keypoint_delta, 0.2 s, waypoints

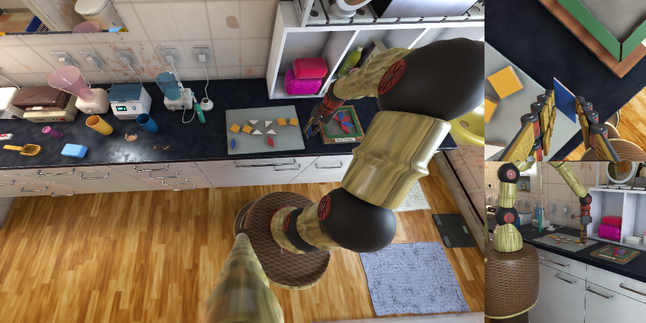R 361 742 461, -1 100 0, 74 1 -67, 31. Camera 812, 0 93 36, 100 0 0

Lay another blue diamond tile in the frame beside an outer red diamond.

R551501512506499497499499503
